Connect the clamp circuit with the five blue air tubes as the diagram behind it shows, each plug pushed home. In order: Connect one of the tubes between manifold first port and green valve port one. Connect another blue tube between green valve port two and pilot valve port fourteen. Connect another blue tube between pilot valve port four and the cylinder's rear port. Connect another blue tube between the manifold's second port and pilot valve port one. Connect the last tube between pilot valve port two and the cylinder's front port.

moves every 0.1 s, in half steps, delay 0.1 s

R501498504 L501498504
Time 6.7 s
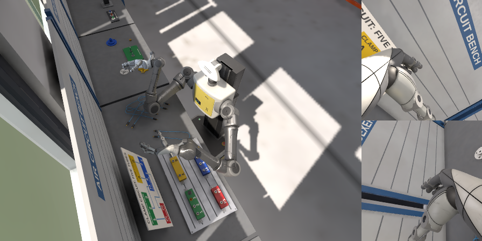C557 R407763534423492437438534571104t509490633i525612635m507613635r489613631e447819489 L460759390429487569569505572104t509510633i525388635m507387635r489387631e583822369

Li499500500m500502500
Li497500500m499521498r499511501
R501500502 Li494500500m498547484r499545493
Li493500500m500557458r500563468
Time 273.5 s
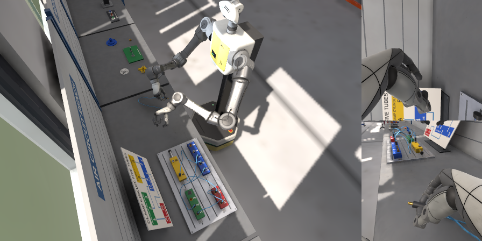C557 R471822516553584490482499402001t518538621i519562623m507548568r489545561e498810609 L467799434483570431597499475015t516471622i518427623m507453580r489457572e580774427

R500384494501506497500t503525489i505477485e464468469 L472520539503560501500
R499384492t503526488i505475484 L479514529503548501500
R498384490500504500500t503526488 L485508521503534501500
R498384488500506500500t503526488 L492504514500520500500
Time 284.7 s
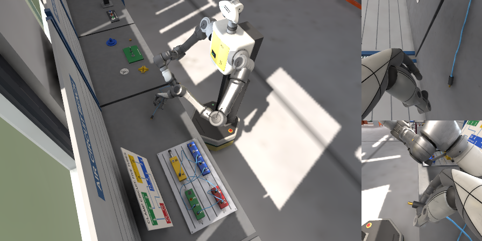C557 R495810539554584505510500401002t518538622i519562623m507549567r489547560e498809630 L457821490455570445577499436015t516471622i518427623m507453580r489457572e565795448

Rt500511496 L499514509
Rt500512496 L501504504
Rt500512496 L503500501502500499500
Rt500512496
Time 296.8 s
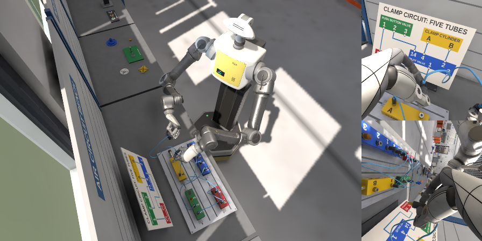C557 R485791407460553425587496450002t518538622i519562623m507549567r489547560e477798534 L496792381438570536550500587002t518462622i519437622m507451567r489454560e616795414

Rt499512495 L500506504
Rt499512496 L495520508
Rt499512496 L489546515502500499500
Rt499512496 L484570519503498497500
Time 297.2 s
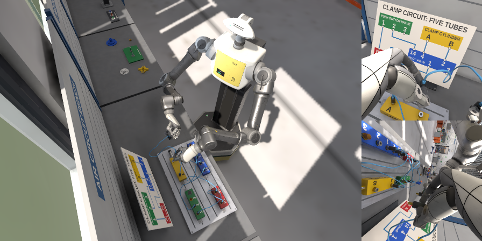C557 R485791407460553425587496450002t518538622i519562623m507549567r489547560e477798534 L495797382439570536550499587002t518462622i519437622m507451567r489454560e616797416

Rt499512496 L481590522505498496500
Rt498512496 L480604521506498498500
Rt498512495 L485598517504498499500
Rt498512495 L492582512t502486495i502512494
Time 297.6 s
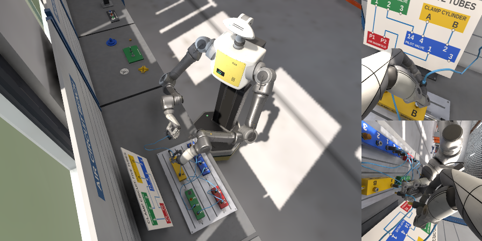C557 R485791407460553425587496450002t518538622i519562623m507549567r489547560e477798534 L491817386440570538549495587002t518462622i519437622m507451567r489454560e613804423

Rt498512495 L497554508502500499500t502485494i503514493
Rt498512496 L500532506t502488496i502510495
Rt498512496 L503514501t501486495i502512495
Rt498512496 Lt501487495i501511495
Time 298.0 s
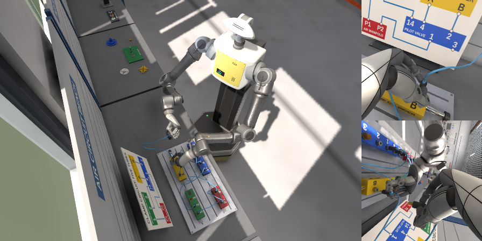C557 R485791407460553425587496450002t518538622i519562623m507549567r489547560e477798534 L490825387440570539549494587002t518462622i520437622m507451567r489454560e613806426

Rt498512496 Lt501487495
Rt498512496 Lt501487495
Rt498512495 Lt501487495i502512495
Rt498512495 Lt501487495
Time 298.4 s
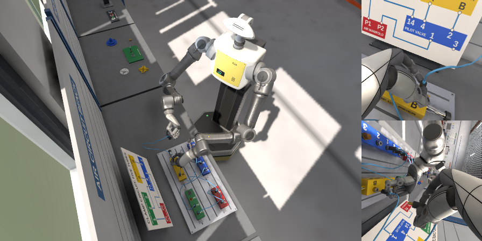C557 R485791407460553425587496450002t518538622i519562623m507549567r489547560e477798534 L490826386440570538549494587002t518462622i519437623m507451567r489454560e613806426

Rt498512495 Lt501487495
Rt498512496 L501496502t501487495
Rt498512496 Lt501487495
Rt498512496 Lt501487495
Rt498512496 L503498501t501487495
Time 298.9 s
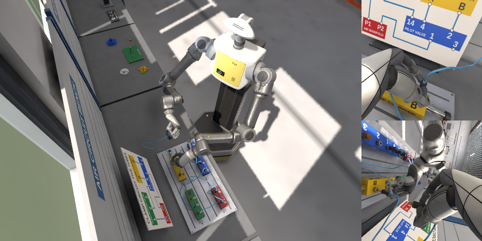C557 R485791407460553425587496450002t518538622i519562623m507549567r489547560e477798534 L490826386440570538549494587002t518462622i520437623m507451567r489454560e613806426

Rt498512496 Lt501487495
Rt498512495 Lt501487495
Rt498512495 L503504501498500501500t501487495
Rt498512495 L504510499497500503500t501487495
Rt498512496 L504512500t501487495
Rt498512496 L503510501t501487495
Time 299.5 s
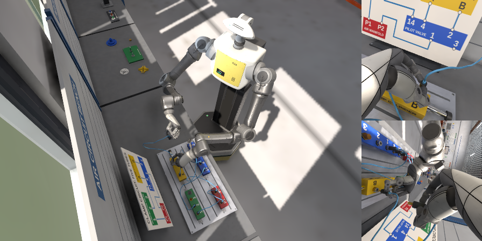C557 R485791407460553425587496450002t518538621i519562623m507549567r489547560e477798534 L490827386439570538549496587002t518462622i520437623m507451567r489454560e614807427

Rt498512496 L501508502t501487495
Rt498512496 L501510502t501487495
Rt498512496 L501512502t501487495
Rt498512495 L501516502t502485494i502514493
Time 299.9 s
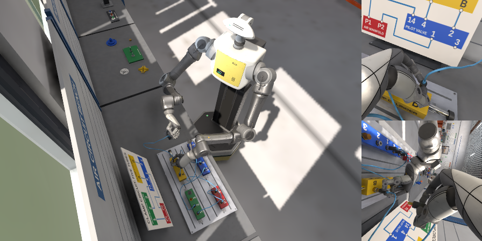C557 R485791407460553425587496450002t518538622i519562623m507549567r489547560e477798534 L490829386439570537549496587002t518462622i520437623m507451567r489454560e613807427

Rt498512495 L501516502t502482493i502516492
Rt498512496 L501518502t502479491i502519490
Rt498512496 Lt502476490i503521488
Rt498512496 L503512503t503473488i504523486
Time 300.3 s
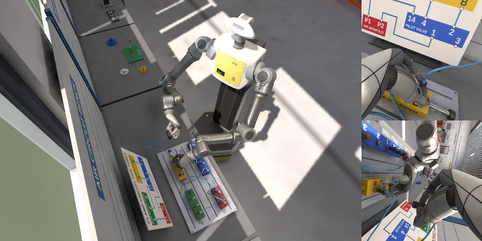C557 R485791407460553425587496450002t518538622i519562623m507549567r489547560e477798534 L490830386439570537549497587002t518462622i521438623m507451567r489454560e613807428

Rt498512496 Lt503472486i503524484
Rt498512496 L501510502t503472486
Rt498512495 L501504502t503471486
Rt498512495 L501500502t503471487
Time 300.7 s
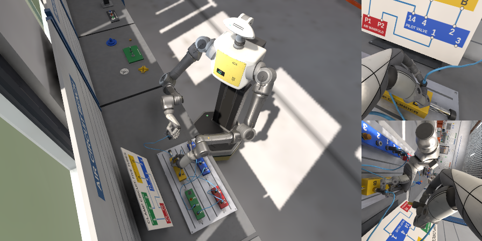C557 R485791407460553425587496450002t518538622i519562623m507549567r489547560e477798534 L490830386439570537549497587002t518463622i520438622m507451567r489454560e613807428

Rt498512495 Lt503471486
Rt498512496 Lt503471486
Rt498512496 Lt504471486
Rt498512496 Lt504471486
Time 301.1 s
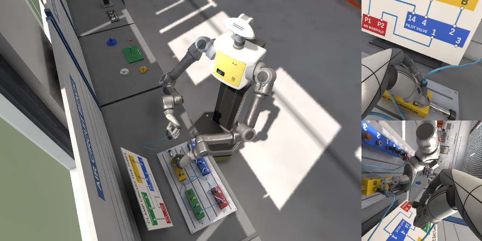C557 R485791407460553425587496450002t518538622i519562623m507549567r489547560e477798534 L490830386439570537549496587002t518462622i520438622m507451567r489454560e613807428

Rt498512496 Lt504471486
Rt498512496 Lt504471486
Rt498512496 Lt503474488i504522487m500501501r500500501
Rt498512495 L503500501t501486494i501511494m500501505r500502505
Rt498512495 L503498501t499501499i499497500m500501509r500502508
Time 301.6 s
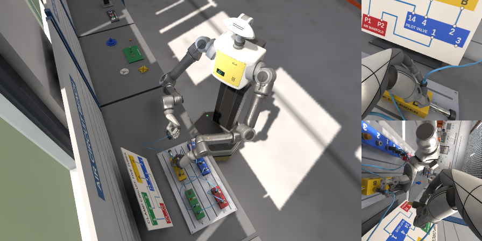C557 R485791407460553425587496450002t518538622i519562623m507549567r489547560e477798534 L490830386439570537549496587002t518462622i519438622m507452569r489454562e613807428

Rt498512495 L503498501t499506500i499492501m499499508r500500507e500494494
Rt498512496 L501492502498500501500t499507500i499491502m499501508r500501506e500494494
Rt498512496 L501482502496500501500t499506500m500501504
Rt498512496 L501474502494500502500t500502500i500499500
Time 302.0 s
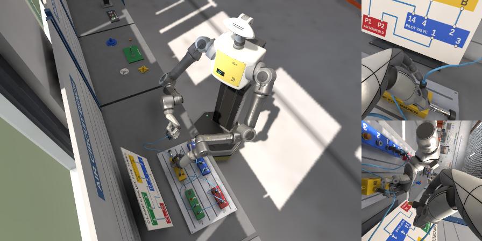C557 R485791406460553425587496450002t518538622i519562623m507549567r489547560e477798534 L490829386439570537549497587012t516469622i518429624m507453580r489456571e614807427

Rt498512496 L500470504494500502500m500500501r500500501
Rt498512496 L500476504t500499500
Rt497512496 L501488502498500501500
Rt497512495
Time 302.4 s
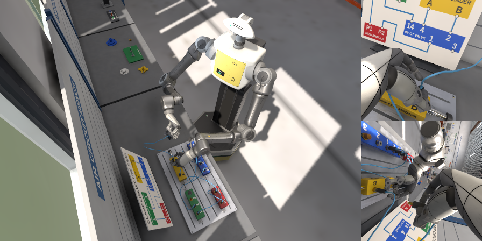C557 R485791407460553425587496450002t518538622i519562623m507549567r489547560e477798534 L490825386438571535549500587012t516469622i518429624m507453580r489456572e614807427

Rt497512495
Rt497512495
Rt497512496 Lt501497500i500503500
Rt497512496 L503500501t501495500i500505500
Rt497512496 Li500505500
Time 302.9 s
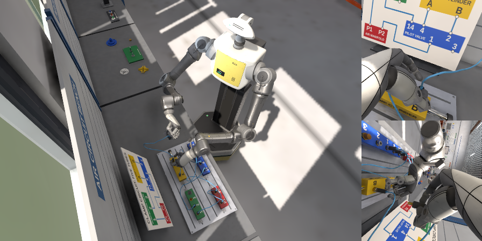C557 R485791407460553425587496450002t518538622i519562623m507549567r489547560e477798534 L490825386438571535549500587009t517467622i518431624m507453580r489456572e614807427

Rt497512496 Lt501495500i501505500
Rt497512496 Lt501496500i501505500
Rt497512496 Lt501496500i501505500
Rt497512495 Lt501496500i500505500
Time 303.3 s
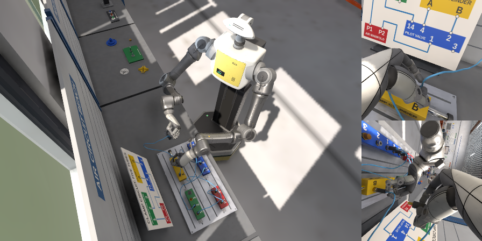C557 R485791407460553425587496450002t518538622i519562623m507549567r489547560e477798534 L490825386438571535549500587000t518462622i519437624m507453580r489456572e614807427

Rt497512495 L503500501t501496500i500505500
Rt497512495 L501502502t501496500i500505500
Rt497512496 L501506504t501496500i501505499
Rt497512496 L500512504t500499500i500501499
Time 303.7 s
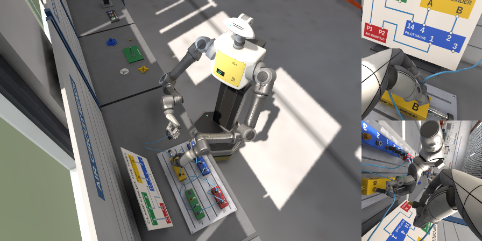C557 R485791407460553425587496450002t518538621i519562623m507549567r489547560e477798534 L490825386438570534549500587000t518459623i519441625m507453580r489456572e614807427

Rt497512496 L500518504t501489496i502512494m500500498r500500498
Rt497512496 L500524504t502479490i504521487m500500496r500500497
Rt497512496 L500534504t504471485i506527481r500500497
Rt497512496 L501540502t504471485m500500497r500500497
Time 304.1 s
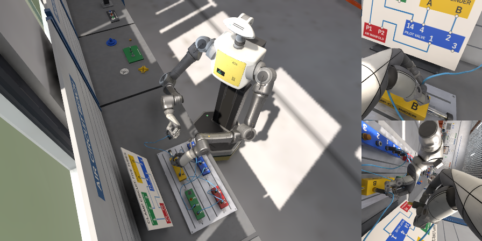C557 R485791407460553425587496450002t518538622i519562623m507549567r489547560e477798534 L490826386437570534549501587000t518458622i520442623m507453577r489456569e614807428

Rt497512495 L500542500t504472486m500500497r500500497
Rt497512495 L501540502t504472486m500500497r500500497
Rt497512495 Lt503471487m500500497r500500497
Rt497512496 L503534501t503472487m500500497r500499497
